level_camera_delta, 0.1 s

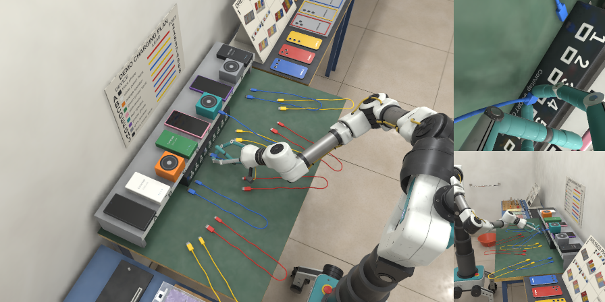R -56 1350 870, -76 55 36, -49 -84 24, 40, tips 0 53 154, 12 4 201, -12 4 201. Base. Camera 1385, -1 83 55, 100 1 0

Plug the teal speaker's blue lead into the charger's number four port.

R497499500500500500485t500500500i486497496m514497496 B500500500
